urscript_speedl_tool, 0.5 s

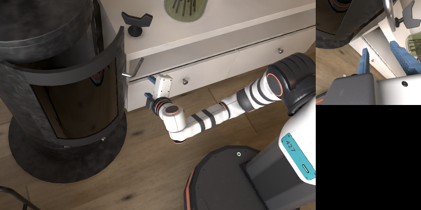R 55 928 575, -36 56 75, 12 -77 63, 54. Camera 1530, 8 87 49, 100 -10 0

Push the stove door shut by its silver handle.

speedl(in_tool([0.072, 0.043, -0.005, -0.68, 0.07, 0.09]), a=5)
rq_move(138)
